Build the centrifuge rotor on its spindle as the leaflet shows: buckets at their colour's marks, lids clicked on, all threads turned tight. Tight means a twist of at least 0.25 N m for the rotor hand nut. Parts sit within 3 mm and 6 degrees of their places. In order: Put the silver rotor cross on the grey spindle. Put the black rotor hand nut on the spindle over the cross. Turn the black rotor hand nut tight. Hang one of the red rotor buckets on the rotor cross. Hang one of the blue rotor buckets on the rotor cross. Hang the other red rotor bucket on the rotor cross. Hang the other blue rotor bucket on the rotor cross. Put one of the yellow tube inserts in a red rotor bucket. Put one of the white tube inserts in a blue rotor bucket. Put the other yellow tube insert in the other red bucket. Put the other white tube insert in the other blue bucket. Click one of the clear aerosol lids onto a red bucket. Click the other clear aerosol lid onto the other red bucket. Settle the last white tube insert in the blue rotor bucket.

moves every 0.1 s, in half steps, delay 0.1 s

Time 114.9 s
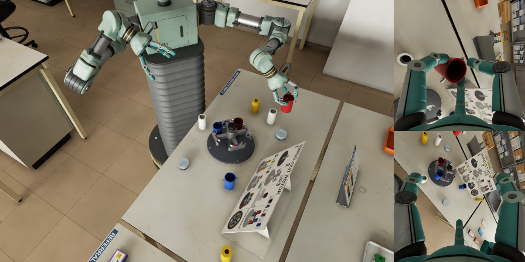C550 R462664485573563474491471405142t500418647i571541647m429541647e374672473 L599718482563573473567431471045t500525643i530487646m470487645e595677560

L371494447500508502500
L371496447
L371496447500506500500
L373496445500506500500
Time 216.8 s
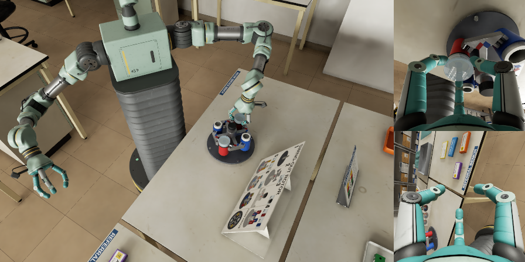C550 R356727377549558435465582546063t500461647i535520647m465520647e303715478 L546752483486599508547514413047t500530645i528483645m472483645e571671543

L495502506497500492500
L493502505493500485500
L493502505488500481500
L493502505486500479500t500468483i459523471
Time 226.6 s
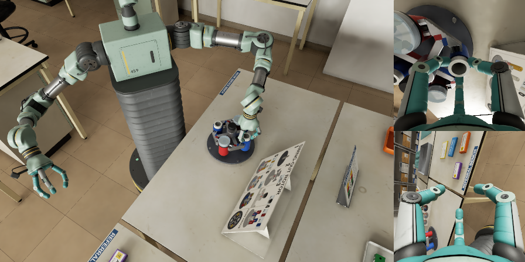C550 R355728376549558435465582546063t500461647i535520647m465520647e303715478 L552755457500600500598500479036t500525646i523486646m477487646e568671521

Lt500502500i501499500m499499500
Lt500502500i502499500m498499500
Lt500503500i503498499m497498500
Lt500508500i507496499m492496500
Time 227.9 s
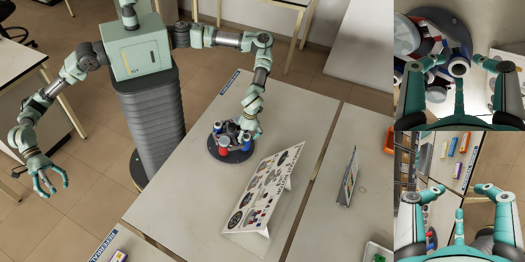C550 R356728377549558435465582546063t500461647i535520647m465520647e303715478 L552755457500600500598500479059t500537647i532481646m467481647e568670521

L498452502
L498456502
L500466504
hold
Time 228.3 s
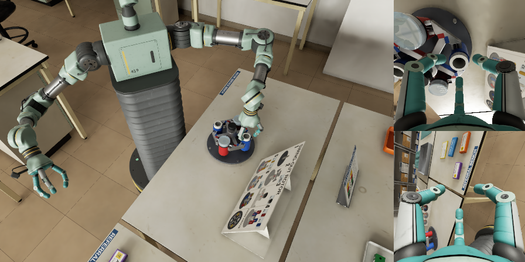C550 R356727377549558435465582546063t500461647i535520647m465520647e303715478 L552749457500600500598500479059t500537647i532481646m468481647e568668522

hold
L500496502
hold
hold
L500482502
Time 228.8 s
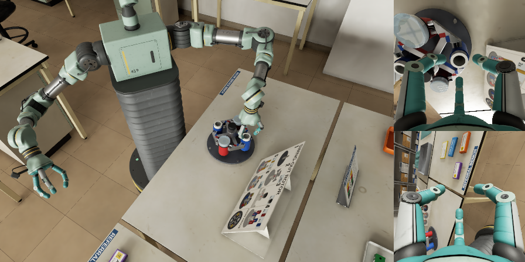C550 R356728376549558435465582546063t500461647i535520647m465520647e303715478 L552747457500600500598500479059t500537647i532481646m468481647e568667523

L495462506
L476434516
L451416531
L423406547
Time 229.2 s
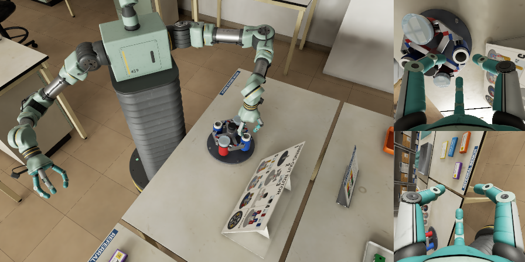C550 R356728376549558435465582546063t500461647i535520647m465520647e303715478 L549738459500600500598500479059t500537647i532481646m468481647e569663525

L406408559
L397412564
L399418564
L412428556
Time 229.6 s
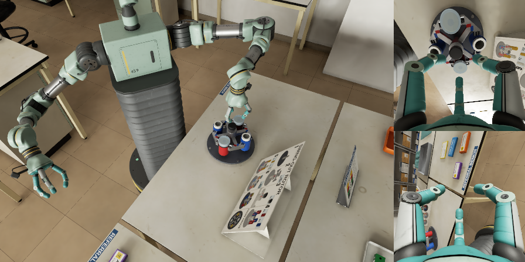C550 R356727377549558435465582546063t500461647i535520647m465520647e303715478 L535725467500600499598500479059t500537647i532481646m468481647e569658528

L427442547
L448458533
L468474523
L485486513
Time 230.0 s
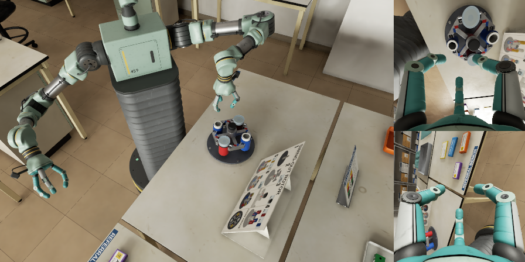C550 R355728376549558435465582546063t500461647i535520647m465520647e303715478 L523716474500600500598499479059t500537647i532481646m468481647e568651529

L493494507
hold
hold
hold
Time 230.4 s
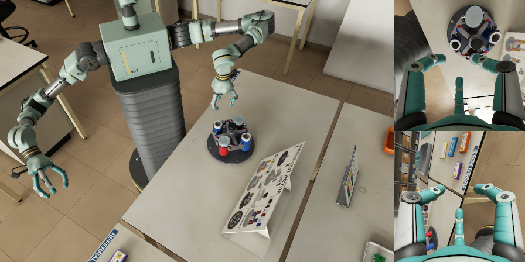C550 R356728376549558435465582546063t500461647i535520647m465520647e303715478 L522715475500600500598500479059t500537647i532481646m468481647e568650528

hold
hold
hold
hold
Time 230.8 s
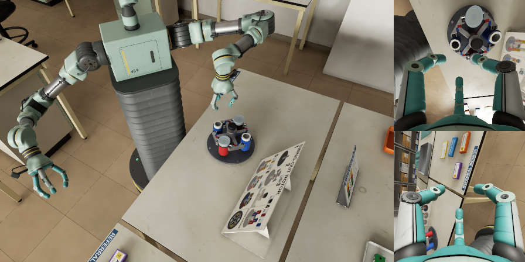C550 R356728377549558435465582546063t500461647i535520647m465520647e303715478 L522715475500600500598500479059t500537647i532481646m468481647e568650528

hold
hold
hold
hold
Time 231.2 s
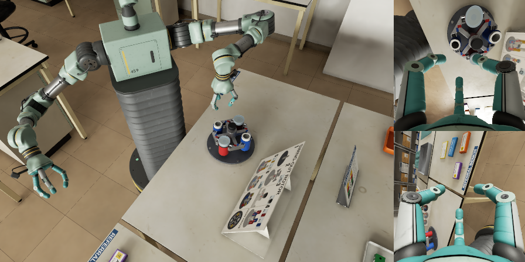C550 R356728377549558435465582546063t500461647i535520647m465520647e303715478 L522715475500600500598500479059t500537647i532481646m468481647e568650528

done
